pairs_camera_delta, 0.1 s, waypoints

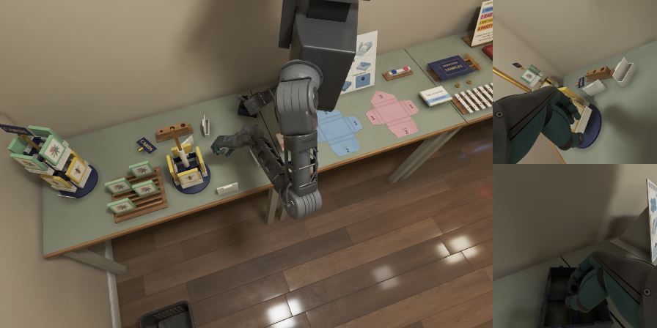R 18 -329 1633, -33 21 92, 58 -72 37, 19, tips 15 28 125, 24 60 126, 6 64 126, -10 40 66. L -108 -50 1322, -19 58 79, 94 34 -3, 24, tips 15 -27 124, 24 -66 126, 6 -66 125, -10 -40 66. Base. Camera 1311, -1 -47 -88

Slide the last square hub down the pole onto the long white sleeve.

R: position x=-5 y=-7 z=-13 rotation rx=-0.1 ry=-0.1 rz=-0.4 grip=-16 thumb thumb_x=+1 thumb_y=+17 thumb_z=-5 index index_x=-1 index_y=-7 index_z=-3 middle middle_x=+0 middle_y=-7 middle_z=-3 ring ring_x=+0 ring_y=+0 ring_z=-5 | L: position x=-1 y=+0 z=+0 grip=+1 thumb thumb_x=+0 thumb_y=-1 thumb_z=+0 index index_x=+0 index_y=-1 index_z=+0 middle middle_x=+0 middle_y=+0 middle_z=+0 ring ring_x=+0 ring_y=+0 ring_z=+0 | base forward=+0 left=+0 turn_left=+0.0
